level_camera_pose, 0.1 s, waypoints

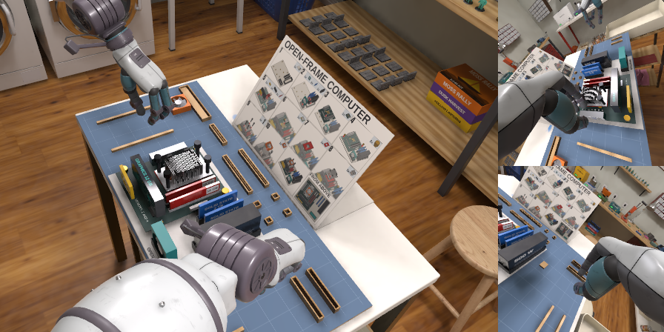R 96 745 390, 0 100 0, 75 0 66, 8, tips 21 38 153, 23 79 155, 8 55 93. L -185 750 821, 0 100 1, -89 0 46, 19, tips 21 -38 153, 34 -78 155, 9 -78 154. Camera 926, 6 75 66, 100 -8 0
R524686347500600500575500566008t500500500i500500500m500500500 L454688455500600501411500546019t500500500i500500500m500500500

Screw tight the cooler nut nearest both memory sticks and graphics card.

R525686346500600501573500568008t500501500i500499500 L461688440500600501415500553019
